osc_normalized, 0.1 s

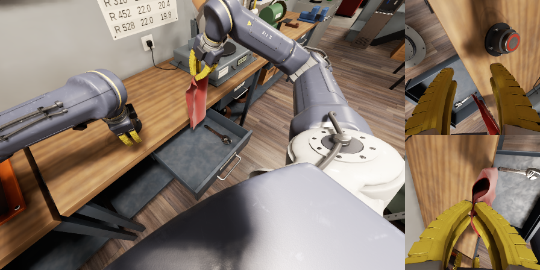R 552 -364 1144, 41 8 -91, -89 -19 -42, 1. L 508 -34 1063, 38 -4 -93, 92 -9 38, 67. Camera 80 -44 1477, 49 -36 -79, -59 -81 0

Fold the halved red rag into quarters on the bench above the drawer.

[0.077, 0.015, -0.075, 0.004, 0.007, 0.001, 0.99, 0.000, 0.000, 0.000, 0.000, 0.000, 0.000, -0.21]
